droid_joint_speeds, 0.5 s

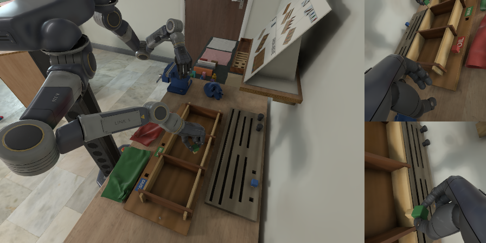R joints 85 84 -108 114 45 -40 18, 465 -339 146, 19 -29 -94, 90 43 5, 8, tips 18 31 124, 17 62 125, 6 45 62, -10 43 56, -22 42 50. L joints 46 40 -56 109 66 -92 -31, 425 103 183, 1 -5 -100, -35 94 -5, 22, tips 16 -28 125, 24 -65 125, 7 -65 125, -10 -40 66, -21 -39 59. Torso joints 693. Base. Camera 390 -732 720, 4 68 -74, 100 -4 1

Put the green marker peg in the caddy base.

[0.12, 0.32, -0.29, 0.25, 0.35, 0.55, -0.53, 1.00, 0.000, 0.000, 0.000, 0.000, 0.000, 0.000, 0.000, 0.000, 0.000, 0.000, 0.000, 0.000, 0.000, 0.000, 0.000, 0.00, 0.00, 0.00, 0.00, 0.00, 0.00, 0.00, 0.77, 0.000, 0.000, 0.000, 0.000, 0.000, 0.000, 0.000, 0.000, 0.000, 0.000, 0.000, 0.000, 0.000, 0.000, 0.000, 0.000, 0.000, 0.000, 0.000]
